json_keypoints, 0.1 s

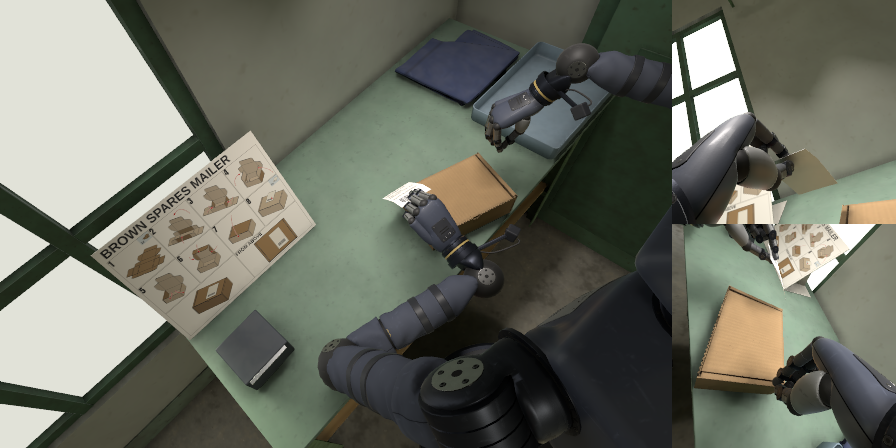R 517 -209 943, -2 2 -100, 39 92 2, 0, tips 14 42 123, 22 51 125, 4 50 125, -13 51 122, -28 53 110. L 477 52 981, 90 3 -43, -41 -24 -88, 0, tips 15 -42 123, 17 -52 125, 6 -45 63, -10 -43 56, -22 -42 51. Camera 69 321 1712, 51 -11 -86, -43 -89 -14
{"right": {"points": [519.7, -212.4, 1063.0, 513.6, -218.7, 942.9, 521.4, -200.3, 943.2], "thumb": [14.1, 42.2, 122.6], "index": [21.7, 51.1, 125.4], "middle": [3.7, 49.8, 125.4], "ring": [-12.8, 50.9, 121.5], "little": [-27.5, 52.5, 109.6]}, "left": {"points": [368.9, 48.4, 1032.8, 473.2, 49.7, 972.5, 481.4, 54.6, 990.1], "thumb": [14.7, -41.8, 123.1], "index": [16.6, -51.9, 124.9], "middle": [6.4, -44.7, 63.3], "ring": [-10.1, -42.7, 55.8], "little": [-22.0, -42.1, 50.5]}}

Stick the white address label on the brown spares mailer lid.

{"right": {"points": [522.0, -212.2, 1062.0, 516.0, -218.9, 941.9, 523.2, -200.2, 942.1], "thumb": [15.1, 43.7, 122.2], "index": [21.6, 49.0, 124.7], "middle": [3.7, 48.6, 124.4], "ring": [-12.8, 51.6, 121.5], "little": [-27.6, 52.5, 109.6]}, "left": {"points": [368.3, -2.6, 1028.8, 473.4, -6.3, 970.3, 481.5, -1.4, 987.9], "thumb": [16.5, -52.1, 119.2], "index": [18.7, -40.0, 119.9], "middle": [6.3, -44.1, 63.6], "ring": [-10.2, -43.0, 55.7], "little": [-21.5, -41.7, 50.9]}}
